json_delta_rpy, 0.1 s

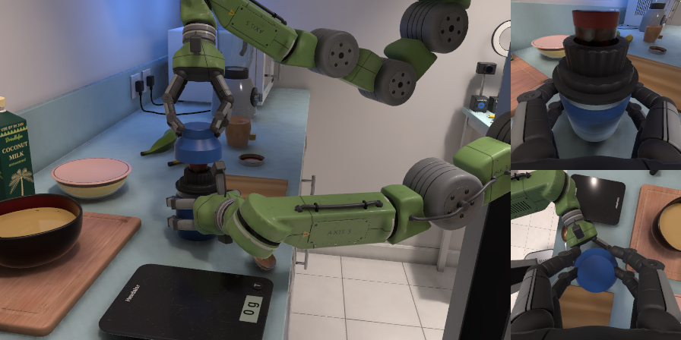R 653 22 213, 7 45 -89, 99 -16 -1, 41, tips 18 -29 146, 18 29 146, -18 33 147, -18 -33 147. L 650 0 52, 25 -93 -28, -97 -26 -1, 73, tips 18 44 146, 18 -45 147, -18 -48 147, -18 46 147. Base. Camera 745 843 437, -22 -91 -34, -97 22 4

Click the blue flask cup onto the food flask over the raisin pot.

{"right": {"position": {"x": 0.0, "y": 0.0, "z": -6.0}, "middle": {"middle_x": 0.0, "middle_y": -1.1, "middle_z": 0.0}}, "left": {"grip": 0.46}}
